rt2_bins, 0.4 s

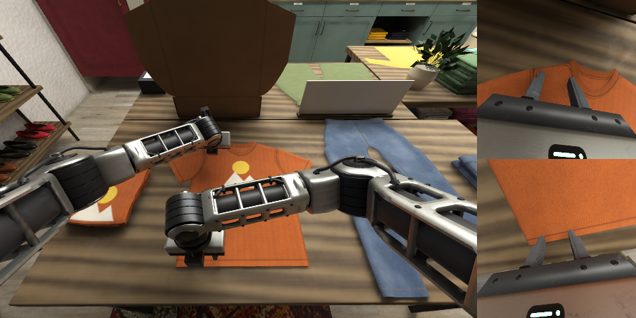R 256 83 840, 0 0 -100, 0 -100 0, 45. L 625 82 837, 57 0 -82, 0 -100 0, 45. Base. Head 0 49. Camera 118 0 1340, 66 0 -75, 0 -100 0

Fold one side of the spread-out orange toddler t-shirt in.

0 127 128 116 128 128 128 151 129 129 118 128 128 128 151 128 128 128 128 128
